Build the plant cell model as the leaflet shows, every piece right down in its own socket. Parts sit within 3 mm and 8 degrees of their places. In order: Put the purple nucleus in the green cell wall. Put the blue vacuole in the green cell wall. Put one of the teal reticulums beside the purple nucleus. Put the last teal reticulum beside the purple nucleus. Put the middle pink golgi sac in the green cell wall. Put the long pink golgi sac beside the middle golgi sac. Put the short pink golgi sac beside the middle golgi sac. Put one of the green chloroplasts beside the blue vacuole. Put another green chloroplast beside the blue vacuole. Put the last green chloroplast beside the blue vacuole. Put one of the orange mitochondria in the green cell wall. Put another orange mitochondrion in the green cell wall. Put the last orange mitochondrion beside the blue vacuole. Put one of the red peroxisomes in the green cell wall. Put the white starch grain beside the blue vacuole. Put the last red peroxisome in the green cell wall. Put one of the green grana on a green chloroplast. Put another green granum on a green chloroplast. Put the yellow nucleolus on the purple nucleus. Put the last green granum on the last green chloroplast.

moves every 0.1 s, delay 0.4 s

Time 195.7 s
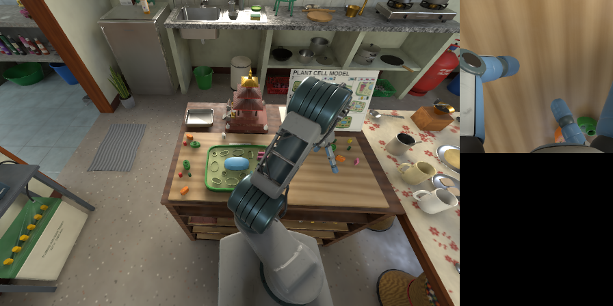C552 R593661375500600495583503556061t500460657i624500638m500540658r376500638e547561332

R565500499502479500500e546520504
R559500499502481499500e542520503
R550501499502483499500e537517501
R536503500501488499500e528514502
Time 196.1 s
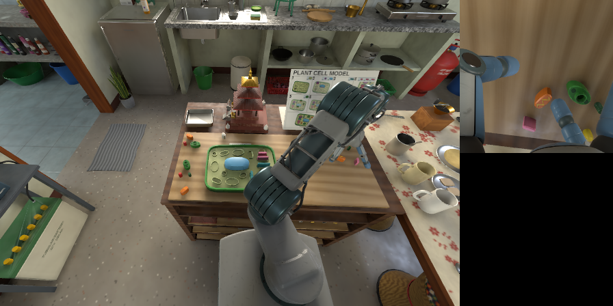C552 R621661374499600497561503579061t500460657i624500638m500540658r376500638e567566335

R523504500501493499500
R509503501
R502501500
R500500500500500500500
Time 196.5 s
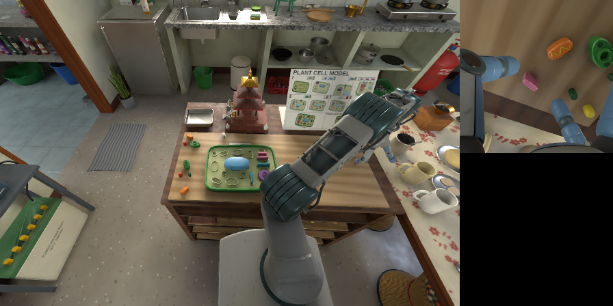C552 R645661373500600499537501593061t500460657i624500638m500540658r376500638e585574336

hold
hold
R500503500t500504500m500494499
R500507500
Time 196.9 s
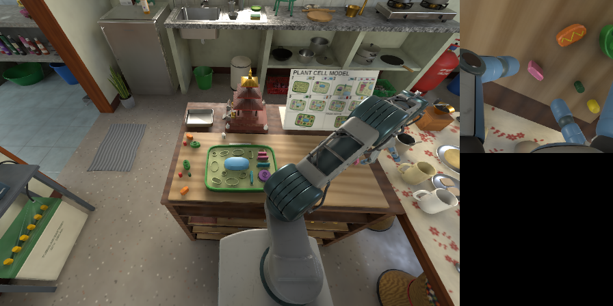C552 R649662373500600500533500594061t500460657i624500638m500540658r376500638e590577336

R500509499t500504501m500494500
R499510499t500504500m500495500
R499515499t500505500m500496500
R500518500t500506500m500495500
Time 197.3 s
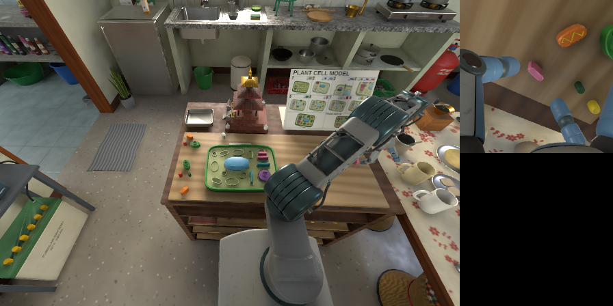C552 R649663373500600500533500594057t500462657i624500638m500538658r376500638e590577337

R500515500t500505500m500495500
R500509500t500505500m500495500
R500504500t500505500m500495500
Rt500505500m500495500
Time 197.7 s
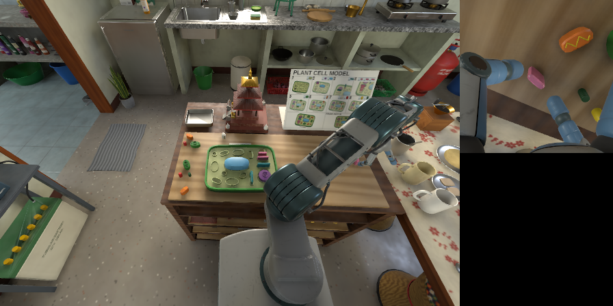C552 R649669373500600500533500594046t500467657i624500638m500532657r376500638e591579337

Rt500505500m500495500
R500500500t500505500m500495500
Rt500505500m500495500
Rt500505500m500495500
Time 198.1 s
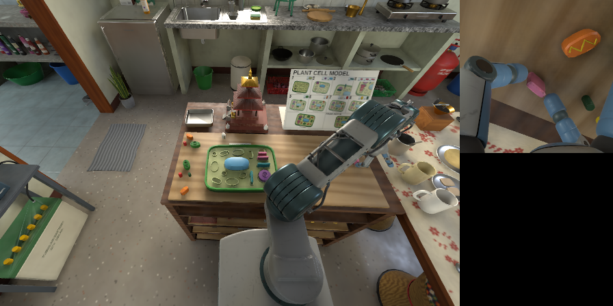C552 R649672373500600500533500594034t500474658i624500638m500527657r376500638e592581337

Rt500503498i499500501m500496498r501500501
Ri494500505m500495497r503500503
R500499500i493500506r505500504
R500490500i493500506r505500504
R498479500500501500500i493500505m500496498r504500503
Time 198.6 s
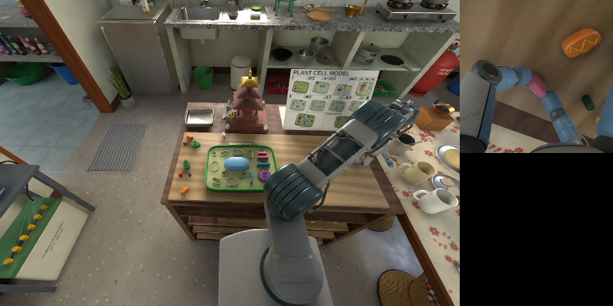C552 R649672373500600500533500594025t500479658i624500638m500522658r376500638e592581337

R486469502500505500500r506500505
R471467504500510500500r506500505
R454477506500514500500i498500502r506500504
R443490506500518500500r501500501
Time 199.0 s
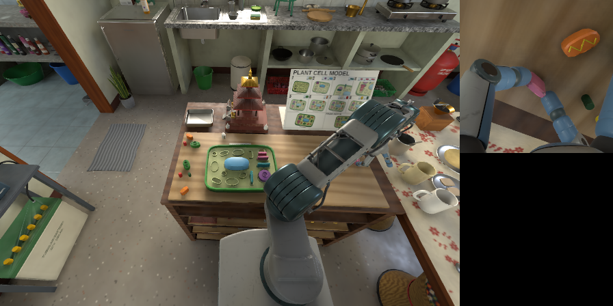C552 R649671373500600500533500594024t500478657i618500643m500522657r380500642e591580337

R438498507499520501500e454486498
R438499508499520501500i500500499r501500501
R439500508500520500500i502500498r499500499
R439500507500520500500r497500498
